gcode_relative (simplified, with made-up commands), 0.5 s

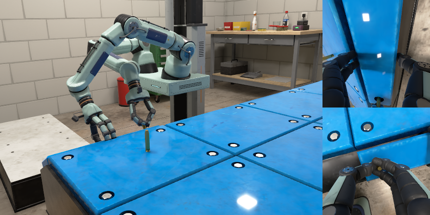R 458 423 44, 11 58 -81, 94 -32 -10, 0, tips 0 -9 175, 15 -2 172, -15 -2 172. L 666 432 13, -10 62 -78, -2 -78 -62, 103, tips 0 63 176, 15 -63 178, -15 -61 178. Camera 1140 1493 483, -57 -78 -28, -80 60 -3

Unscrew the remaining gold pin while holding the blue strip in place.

T1 G91 G1 X0.5 Y-0.1 Z0.4 A-13.4 B-22.0 C39.1 S0.0
T1 M100 (index) 0.0 -1.1 -0.4
T1 M100 (middle) 0.0 -0.9 1.0
T2 G91 G1 X-0.1 Y0.0 Z0.0 A0.0 B0.0 C0.0 S87.4
